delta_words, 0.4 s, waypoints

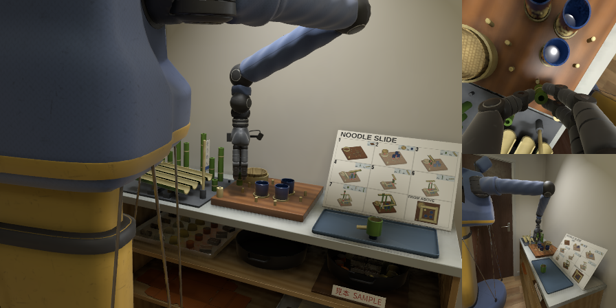R 47 439 1443, 2 100 -7, 0 -7 -100, 9, tips 0 -17 176, 15 15 178, -15 15 177. Base. Camera 1341, 1 24 97, 100 -3 0

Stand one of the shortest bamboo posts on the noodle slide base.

R right 6 down 3 away 2 close 9t500516493i500484494m500488495 B500500500
